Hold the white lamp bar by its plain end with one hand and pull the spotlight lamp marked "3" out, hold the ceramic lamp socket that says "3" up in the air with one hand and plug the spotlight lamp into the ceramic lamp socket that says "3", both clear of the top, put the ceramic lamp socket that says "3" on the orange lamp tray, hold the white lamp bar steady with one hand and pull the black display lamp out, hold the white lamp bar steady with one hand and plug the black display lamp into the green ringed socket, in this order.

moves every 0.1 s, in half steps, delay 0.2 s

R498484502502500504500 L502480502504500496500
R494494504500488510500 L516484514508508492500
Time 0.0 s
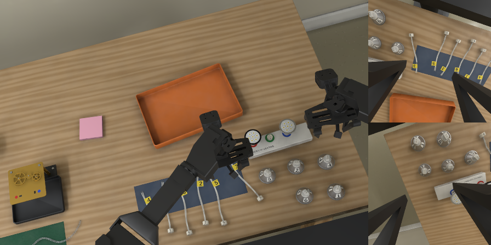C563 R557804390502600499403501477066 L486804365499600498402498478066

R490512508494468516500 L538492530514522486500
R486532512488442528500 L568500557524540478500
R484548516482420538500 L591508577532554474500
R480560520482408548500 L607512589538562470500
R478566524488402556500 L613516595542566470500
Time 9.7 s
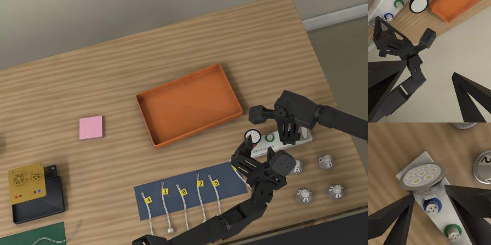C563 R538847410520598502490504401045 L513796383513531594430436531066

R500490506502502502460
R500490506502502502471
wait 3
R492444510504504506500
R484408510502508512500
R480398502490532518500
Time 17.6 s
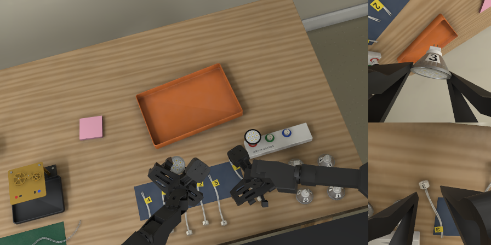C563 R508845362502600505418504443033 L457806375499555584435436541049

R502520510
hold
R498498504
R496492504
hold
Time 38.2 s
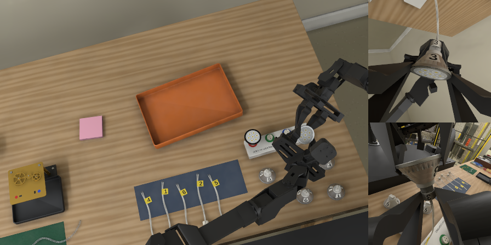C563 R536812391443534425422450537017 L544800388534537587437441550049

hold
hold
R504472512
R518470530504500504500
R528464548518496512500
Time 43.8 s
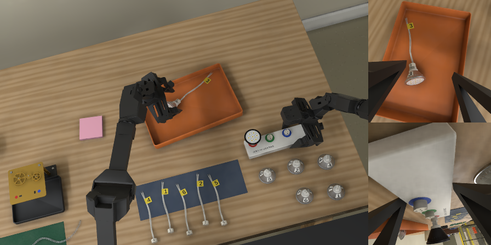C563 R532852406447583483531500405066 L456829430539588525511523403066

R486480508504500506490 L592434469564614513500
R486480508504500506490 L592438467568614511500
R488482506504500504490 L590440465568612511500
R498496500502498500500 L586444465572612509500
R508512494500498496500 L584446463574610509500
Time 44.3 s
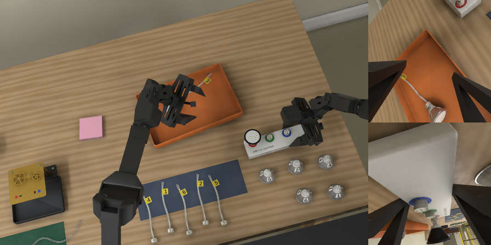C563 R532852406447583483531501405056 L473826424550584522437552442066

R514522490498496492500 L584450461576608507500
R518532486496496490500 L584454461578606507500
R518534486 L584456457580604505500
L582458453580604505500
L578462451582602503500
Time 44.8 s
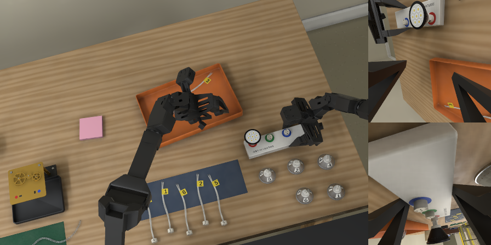C563 R532852406447583483531501405056 L488826416559579518421553530066

L574464449584600503500
L570466451584596501500
L566468453580588501500
L556472460564572499500
L544476470548552498500
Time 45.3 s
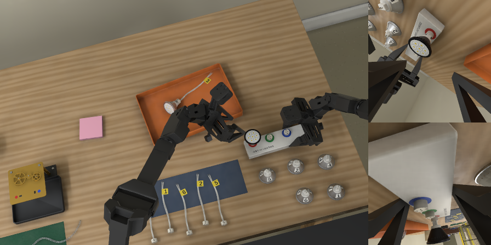C563 R532852406447583483531501405056 L501829406566574513467514593066

L528472484530532496500
hold
hold
hold
L512490500504500494500
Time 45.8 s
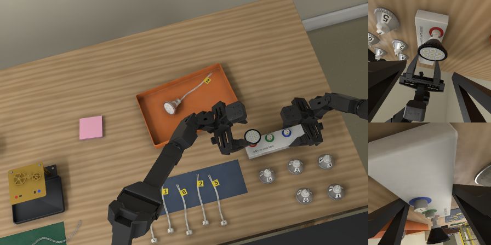C563 R532852406447583483531500405056 L506830401569572510490495599066

L520512498504500490500
L528528498502500488500
L530538500502500488500
L530524504
L526508508504500492500
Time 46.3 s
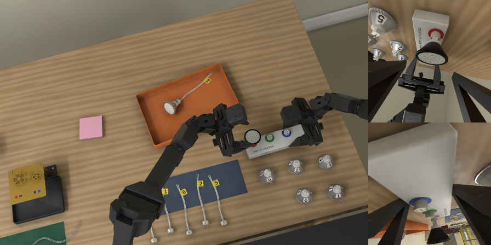C563 R532852406447583483531500405056 L508836401572569511490495599066

hold
hold
hold
hold
L512474508508502496460
L512474508508502496460
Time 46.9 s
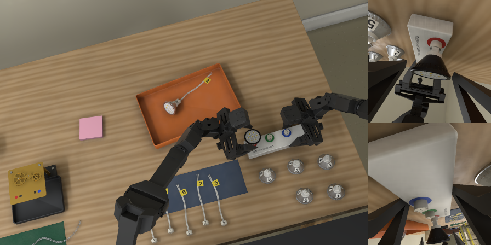C563 R532852406447583483531500405056 L510840402573568510490496599066

L512474508506500496460
R518534486 L512474508506500496490
L512474508506500496490
L512474508506500496490
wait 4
L512450510510500494500
L514428514512500492500
L514414516514500490500
L514404518514498488500
L514398522
L512390526514498486500
L514386528
L514382530
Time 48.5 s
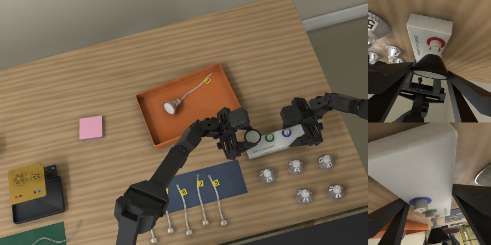C563 R532852406447583483531500405056 L510840402573568510490496599049

L514384530
L508404524
hold
L502432516
hold
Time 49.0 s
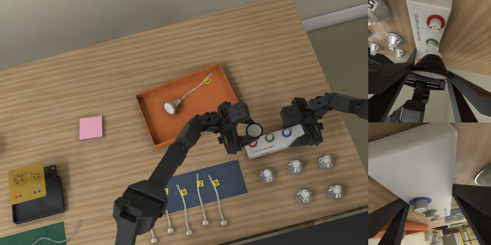C563 R532852406447583483531500405056 L512832403575565511490494599049

hold
L514454512508500494500
L528470508506500496500
L542478508504500498500
L556488504
L562488505504502496500
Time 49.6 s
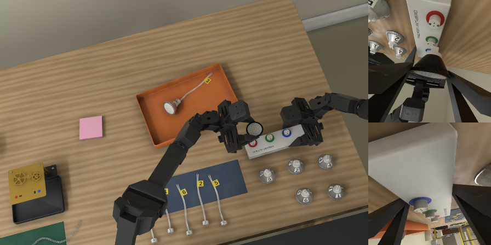C563 R532852406447583483531500405056 L512831404575565512489494599049

L560482509
L548480512
L536478512506498496500
L524476510
L518472508
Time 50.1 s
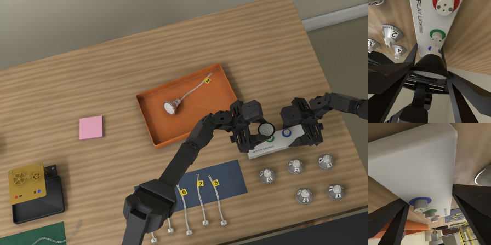C563 R532852406447583483531500405056 L521834405575566511490495599049

hold
hold
L510478502504500496500
L510488498502498496500
L510494498
L510498496
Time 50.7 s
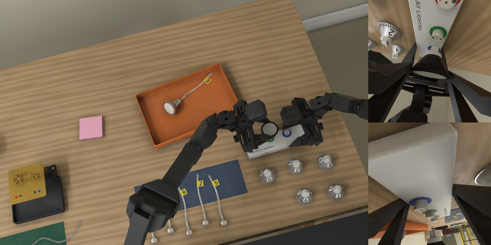C563 R532852406447583483531500405056 L523835405574566512489494599049

L510496498
L510494498502500498500
L508492500
L508490500
L508490500
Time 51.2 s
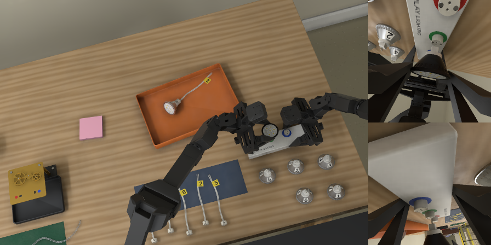C563 R532852406447583483531500405056 L523838405574566512488495599049

L508492500
R518534486 L508494498
hold
hold
L502496502500502502500
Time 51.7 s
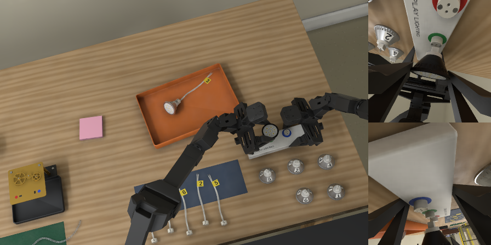C563 R532852406447583483531500405056 L523838405575565512488495599049

L498502504498502504500
L494514502496502506500
L490530498496502506500
L488544494494502508500
L484556492494502510500
L482568486492502512500
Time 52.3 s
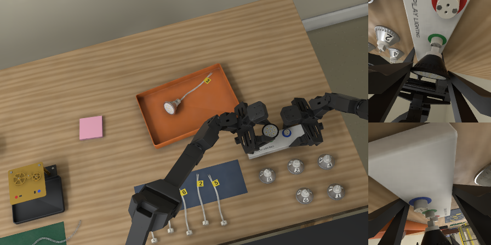C563 R532852406447583483531500405056 L523839405574566511489496599049

L478576484
L480576482492502512500
hold
hold
R516526488498496492500 L486552488494502510500
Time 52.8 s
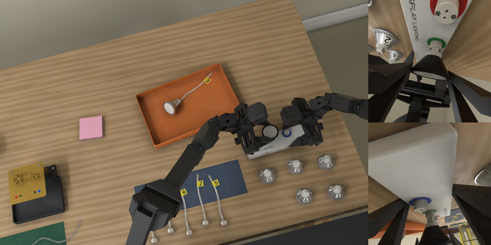C563 R532852406447583483531500405056 L523840405574566511489496599049

R514520490498498494500 L492530496498502506500
R512516492 L496508500500500502500
R510512494498498496500 L498490504502500498500
L500480508
L502476510504498496500
R508508496500498498500 L502474510
R506504496
R502496498500498500500 L500480508504498498500
R500490500502500502500 L500484506
R498488500 L498486506
hold
L498486506504500500500
hold
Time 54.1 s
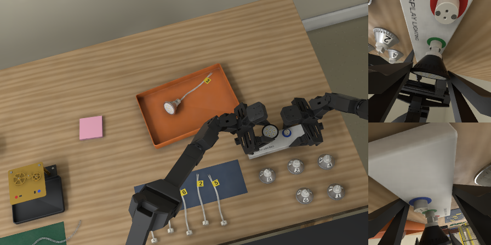C563 R532852406447583483531500405056 L523840405574566511488497599049

hold
R498488500502500502511 L498486506502500500518
hold
hold
hold
R498480504 L500470510
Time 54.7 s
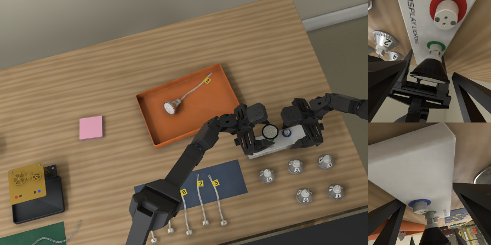C563 R533852405447583483531500405066 L523841405574567510489497599066

R506458508504500504500 L494438510506498494500
R516432512 L484402508508498492500
R530404520 L466370506
R540384526 L450346506
R546382526506504506500 L440348505
R544388522 L436364503506496496500
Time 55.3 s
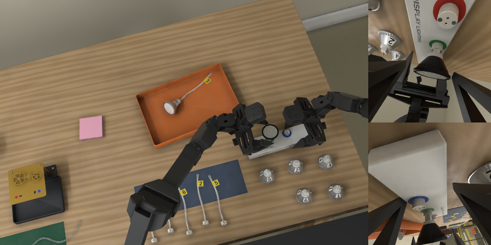C563 R535847406448583482532499405066 L520835404574566510489497599066

R534400518 L446384502
R522416514 L460404500
R512436510 L476424500
hold
hold
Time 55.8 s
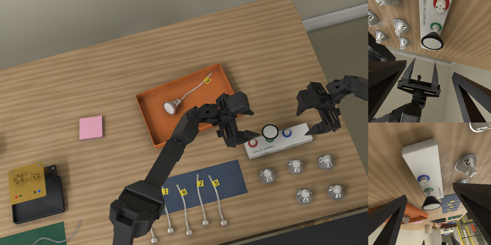C563 R543833408447583483530500405066 L510820404574566511488497599066

hold
R496462510508502506500
hold
hold
hold
hold
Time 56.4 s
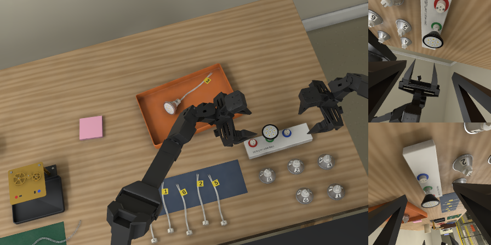C563 R544832408448584483531500405066 L509819403574566511488497599066

hold
hold
hold
hold
hold
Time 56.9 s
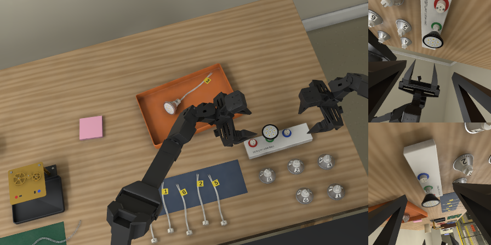C563 R544832408448584483531500405066 L509819403574566511488497599066

hold
hold
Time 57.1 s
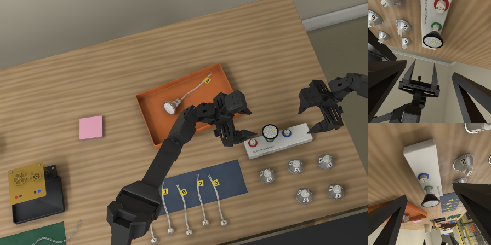C563 R544832408448584483531500405066 L509819403574566511488497599066

hold
hold
hold
hold
hold
hold
hold
hold
hold
hold
hold
hold
hold
hold
hold
hold
hold
hold
hold
hold
hold
hold
hold
hold
hold
hold
hold
hold
hold
hold
hold
hold
hold
hold
hold
hold
hold
hold
R496466508
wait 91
R496468508
done
